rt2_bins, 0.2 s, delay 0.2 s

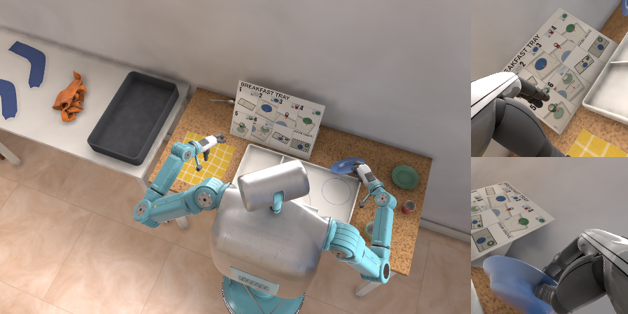R 486 -242 152, 46 40 -79, 60 52 61, 0, tips 15 37 122, 21 49 125, 6 51 125. L 348 371 193, 23 -11 -97, -88 40 -26, 96, tips 15 12 123, 21 -106 124, 4 -106 125. Base. Camera -419 -98 1847, 41 20 -89, 36 -93 -4

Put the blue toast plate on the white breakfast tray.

0 100 151 128 129 129 145 255 128 128 128 128 128 128 128 127 128 128 128 128 128 128 128 0 128 128 128 128 128 128 128 128 128 128 128 128
